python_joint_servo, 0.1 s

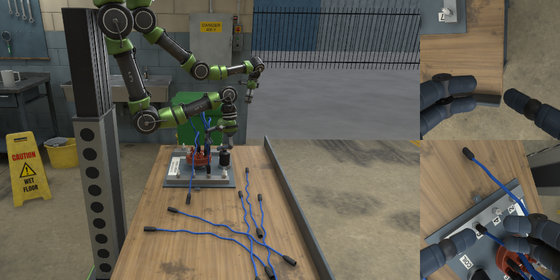R joints -12 7 104 -12 -105 -153, 435 -143 224, -50 5 -87, -81 34 48, 26, tips 0 -22 130, 12 21 130, -12 21 131. L joints 18 43 56 152 95 59, 639 443 268, -20 -21 -96, 8 97 -23, 26, tips 0 22 129, 12 -21 130, -12 -21 130. Torso joints 813. Base. Camera 425 -1406 750, 0 93 -36, 100 1 1
right.servo_j([-0.217, 0.117, 1.817, -0.215, -1.828, -2.673])
right.gripper.move(0.026)
right.move_thumb(0.000, -0.022, 0.130)
right.move_index(0.012, 0.021, 0.130)
right.move_middle(-0.012, 0.021, 0.131)
left.servo_j([0.322, 0.748, 0.974, 2.648, 1.651, 1.022])
left.gripper.move(0.026)
left.move_thumb(0.000, 0.022, 0.129)
left.move_index(0.012, -0.021, 0.130)
left.move_middle(-0.012, -0.021, 0.130)
torso.move(0.813)
base.move(0.000, 0.000, 0.000)

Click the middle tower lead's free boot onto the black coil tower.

right.servo_j([-0.214, 0.115, 1.820, -0.213, -1.827, -2.676])
right.move_thumb(0.000, -0.022, 0.129)
left.servo_j([0.320, 0.745, 0.983, 2.646, 1.656, 1.021])
left.move_middle(-0.012, -0.020, 0.130)
base.move(-0.001, -0.004, 0.000)
